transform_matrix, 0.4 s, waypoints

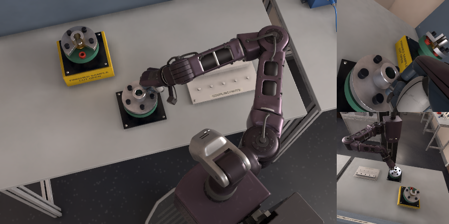R 443 -96 966, 0 0 -100, 82 57 0, 0, tips 18 37 67, 14 44 106, 5 37 62, -9 34 56, -19 32 50. Base. Camera -19 200 2195, 28 -23 -93, -62 -78 0
matrix: -0.567 0.824 -0.001 0.443 0.824 0.567 0.002 -0.096 0.003 0.000 -1.000 0.966; gripper: 0.000; thumb: 0.018 0.037 0.067; index: 0.014 0.044 0.106; middle: 0.005 0.037 0.062; ring: -0.009 0.034 0.056; little: -0.019 0.032 0.050
base: 0.000 0.000 0.000

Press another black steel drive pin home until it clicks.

matrix: -0.566 0.824 -0.001 0.484 0.824 0.566 0.002 -0.102 0.002 0.001 -1.000 0.964; thumb: 0.018 0.038 0.068; index: 0.014 0.041 0.105; little: -0.019 0.033 0.051
